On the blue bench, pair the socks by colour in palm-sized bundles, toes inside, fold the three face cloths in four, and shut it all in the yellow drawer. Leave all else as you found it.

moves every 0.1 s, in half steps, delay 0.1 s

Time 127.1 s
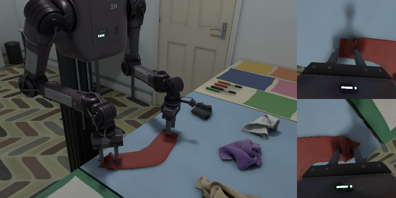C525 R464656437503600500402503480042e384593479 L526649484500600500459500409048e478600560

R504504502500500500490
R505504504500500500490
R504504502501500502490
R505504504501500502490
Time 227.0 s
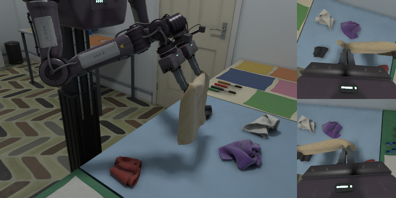C525 R535581447547586478457500410004e424565442 L553581486547585478457500410004e495564578

R567494505499486498500 L548494513499486498500
R561492504501486497500 L545494513499486498500
R534494504501490497500 L526494509
R507496503
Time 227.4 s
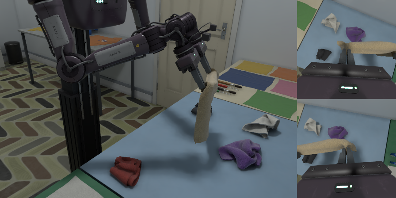C525 R549580448550585482466500406004e436564448 L564581489550585482466500406004e496565574

R494496499 L496496501502498499500
hold
hold
hold
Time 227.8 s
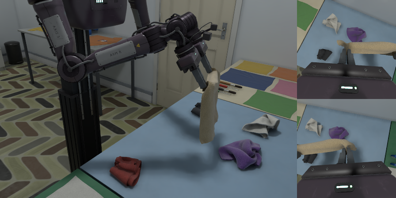C525 R549580449550585483467500406004e437564448 L564580489550585483467500406004e496565574

hold
R497498499
R496498498 L496498501
hold
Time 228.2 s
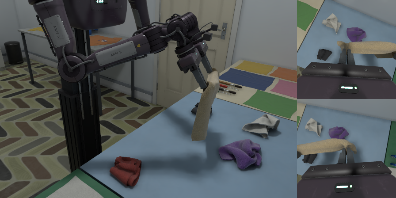C525 R549580448550585482467500406004e437564448 L564580489550585483467500406004e496565574

hold
hold
R497500499
R497508499e503508501 L497506499e498510497
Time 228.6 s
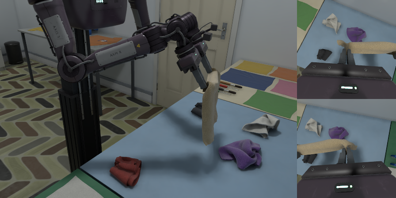C525 R549580448550585483467500406004e437564448 L564580489550585483466500406004e496565574

R497522499e503522501 L497522499e498526497
R497536499e503536501 L496538501e500536500
R497546499e500540500 L497548499e502538503
R497546499e498540501 L498546501e502538503
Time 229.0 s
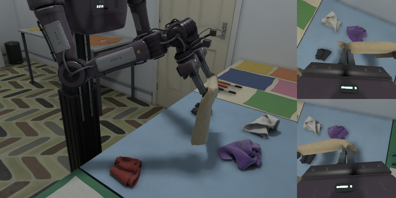C525 R549587448550585482467500406004e437568448 L564587489550585482466500406004e496570574

R497540499e501540502 L498538501e503538501
R496536501e504540502 L496536501e502540499
R496530501e504540502 L496530501e501542494
R497518499e507530503 L497516499e500536490
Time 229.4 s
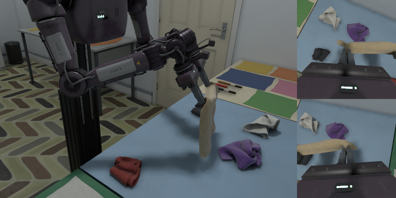C525 R549596448550585482467500406004e436577448 L564597489550585482466500406004e496578574

Re507512503 Le500516493
hold
hold
hold
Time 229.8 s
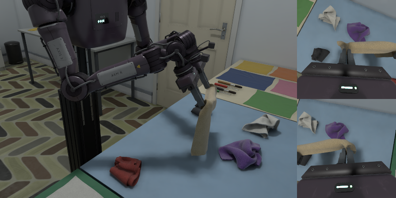C525 R549598448550585483467500406004e437581448 L564598489550585482466500406004e496583573

L498500501
hold
R496502501 L496504501
R489524502501500504500 L489524502499500503500
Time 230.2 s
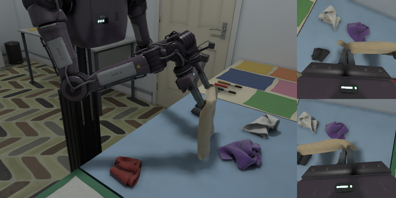C525 R549598448550585482467500406004e437581448 L564598489550585482466500406004e496583573

R482546505502500506500 L482546505502500506500
R476556507503500508500 L477556509503498508500
R471556508504500509500 L473556511503498508500
R470552509503500508500 L471552510504500509500
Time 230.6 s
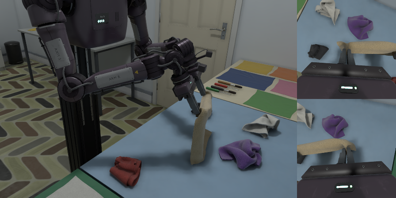C525 R546608449545588484467500406004e434582449 L560608490546587484467500406004e494582576

R468552510503500508500 L468550510504500509500
R466550511503500508500 L465550509503500508500
R465548512504500509500 L465548512503498508500
R460544513504500509500 L461546514503498508500
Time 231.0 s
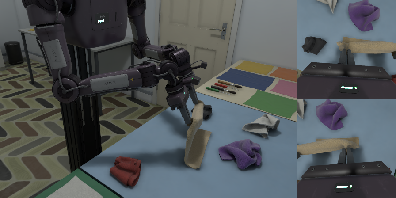C525 R539620452540591486466500406004e428584450 L553620493540591486466500406004e491581580

R457544515503500508500 L458544517503500508500
R451542517503500508500 L452542518503500508500
R446540517503498508500 L445540518504498509500
R445540518503498508500 L443538519504500509500
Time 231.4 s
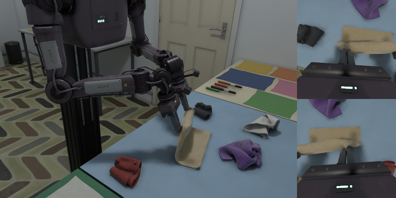C525 R529630455534593488466500406004e422585451 L544630496534593488467500406004e488580585

R443540519504500509500 L444538521503500508500
R446536520504500509500 L446536520503498508500
R448534519501500509500 L449534518503500508500
R451532517501500509500 L451532517504500509500
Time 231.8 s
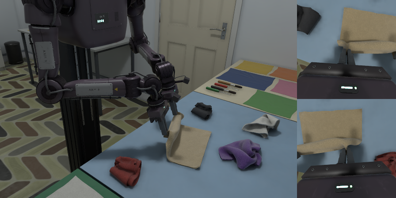C525 R517638460527596490466500406004e413586453 L532639500528596490467500406004e486577590

R452530515504500509500 L451528517504500509500
R455526516504500509500 L452526515503498508500
R455526516503500508500 L455526516503498508500
R455526516503500508500 L458526517504500509500
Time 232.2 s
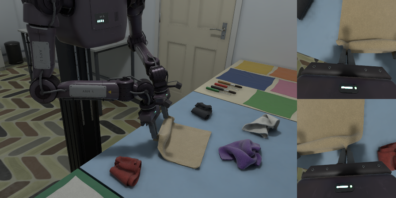C525 R507645463521598492466500406004e407586454 L522645504521597492467500406004e483576593

R457524515503500508500 L458524517504500509500
R457522515504498509500 L459522514503500508500
R460518513503498508500 L461518514503500508500
R477510509501500504500 L477510509
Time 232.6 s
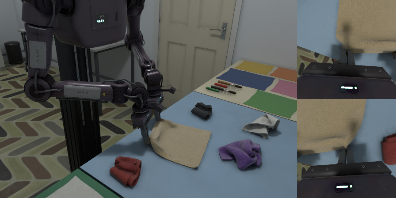C525 R498651466515599495467500406004e402586456 L513651507515599495466500406004e479575594

hold
L500500500500498500500
hold
R497500499
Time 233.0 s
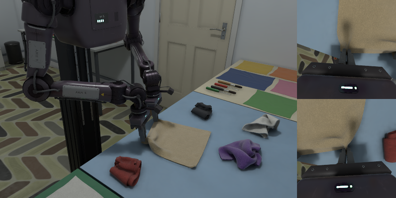C525 R496651467513599495466500406004e400586456 L511652508513599495467500406004e478575594

L497498502500500500510
L499498503500500500506
L503500505500500500516
L505502507
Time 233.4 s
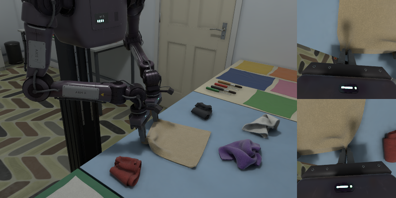C525 R496651467513599495466500406004e400585456 L511652508513599495466500406014e477575594

L502502506500500500516
L501500504
L501500504500500500525
L504486499496502498500
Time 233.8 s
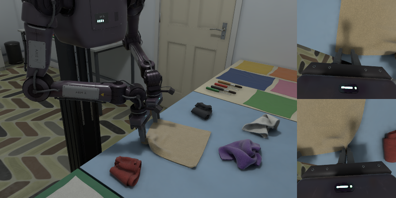C525 R496651467513599495466500406004e400585456 L512652509513599495466500406034e476575594

L509464492492504496507
L516450484492504496500
L524448479492504496500
L528462474492504496500
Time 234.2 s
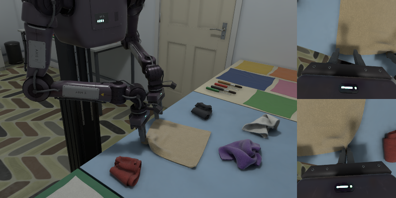C525 R496651467513599495466500406004e400585456 L515644507515598490464496407045e474574595

L526484470
L526496468500502500500
L526500463500502500500
L524500457498504501500
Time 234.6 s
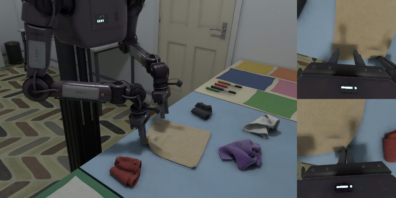C525 R496651467513599495466500406004e400585456 L522641500516598487462494408045e471578588

L522500454
L523498448
L522498444500502500500
L522500439498504501500
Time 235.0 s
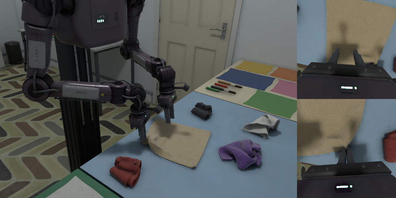C525 R496651467513599495466500406004e400585456 L527641489515598486460493409045e475583577

L523500434
L522500429
L523500427498502501500
L522500422
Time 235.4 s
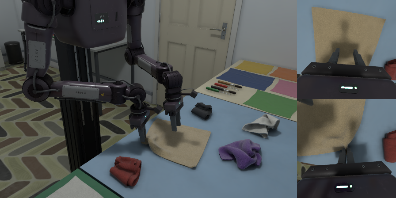C525 R496651467513599495466500406004e400585456 L533641474514598485459492409045e482586564

L522500415497502499500
L524502411497504499500
L523502409
L522502405
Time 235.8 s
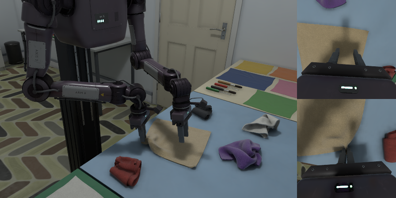C525 R496651467513599495466500406004e400585456 L539642454513598484457491410045e490586547

L523504399498502501500
L518502427
L506498469
hold
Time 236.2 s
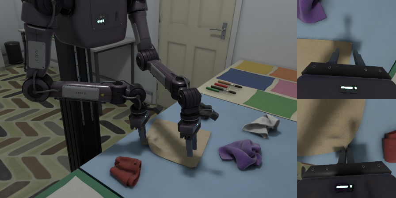C525 R496652466513599495466500406004e400585456 L543643436512598484456491411045e499580528

hold
hold
hold
L506524498507500503500
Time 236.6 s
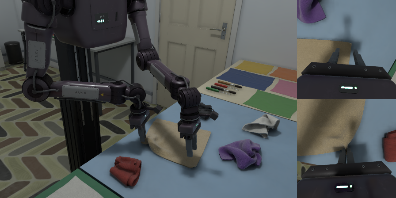C525 R496651467513599495466500406004e400585456 L543643437512598483456490411045e499580528

L514544495514500507500
L512544497517500508500
L506534498516500506500
L504526502511500505500
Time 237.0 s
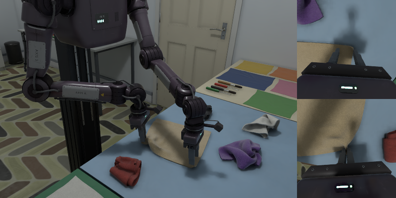C525 R496652467513599495466500406004e400585456 L546652435508600494456498410045e503575520

L499518503
L498512504
L499508503
hold
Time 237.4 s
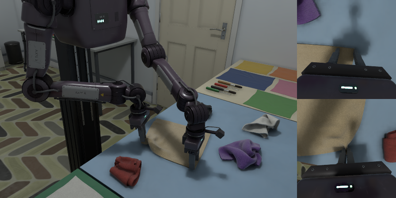C525 R496651467513599495466500406004e400585455 L546656435506600497456500410045e505572515

hold
hold
L499504503500500500490
L499504506
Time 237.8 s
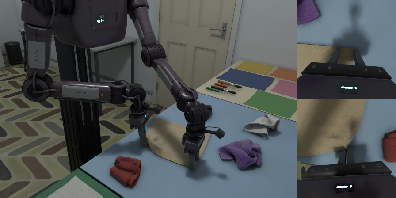C525 R496651467513599495466500406004e400585456 L546656435506600497456500410045e505571514

hold
L499504506499500498493
L499504506
L499504506500500500495
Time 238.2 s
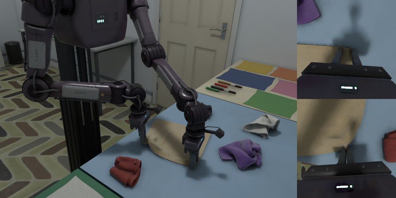C525 R496651467513599495466500406004e400585456 L546656436507600497456500410031e505572515

hold
L499504506
L499504506500500500494
L500506507
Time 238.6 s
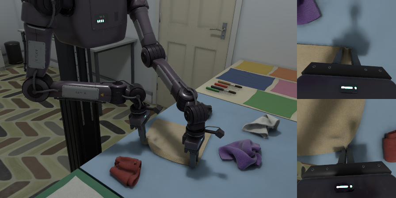C525 R496651467513599495466500406004e400585456 L546656436507600497456500410021e505572515

L500504507500500500494
hold
hold
L499504506500500500495
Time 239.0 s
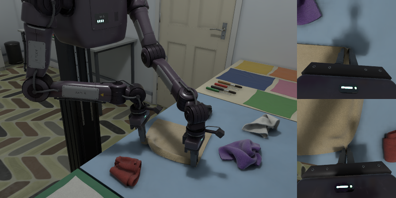C525 R496651467513599495466500406004e400585456 L546656436507600497456500410015e505572515

L500506507
hold
hold
L500506507500500500497
hold
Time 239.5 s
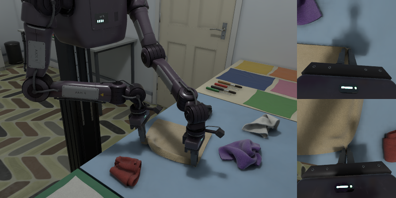C525 R496651467513599495466500406004e400585456 L546656436507600496456500410010e505572515

hold
hold
L500504510
hold
hold
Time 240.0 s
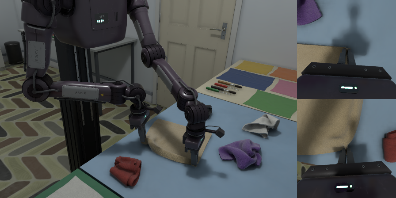C525 R496651467513599495466500406004e400585456 L547656436507600496456499410006e505572516

L500506507
hold
hold
R494484480497488499500 L505484514497486499500
R488468457493476497500 L512464521495474496500
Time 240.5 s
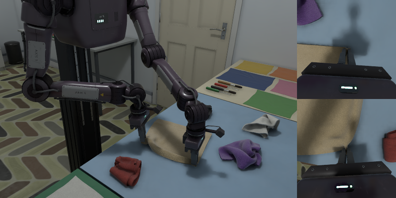C525 R496651466513599495468500405004e400585456 L547655437507600496457499410006e505572516

R485462450492474498500 L514452520494470495500
R487462449492474498500 L510450518492470496500
R492462450491474497500 L511452519492470496500
R496460452491474497500 L512452518493470497500
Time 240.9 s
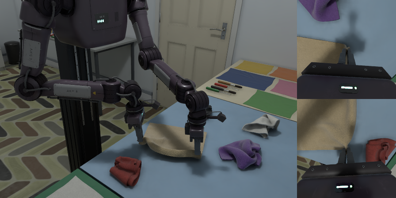C525 R493643454517598492487494401004e394584455 L550645441511599493479495402006e501578524

R501460456489472498500 L514450517493470497500
R506458459491474497500 L514450520494470495500
R514456464491474497500 L514450520494470495500
R517456469490474500500 L514450520492470496500
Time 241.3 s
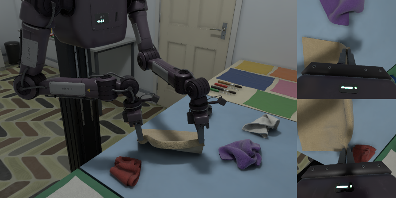C525 R494634444521597489507488401004e393584457 L553634445516598490501490400006e500580529

R522454473487474499500 L512448518489472498500
R526454475484474499500 L514450520486472497500
R531452474484476499500 L514450520484472499500
R532452473486476500500 L512448518484474499500
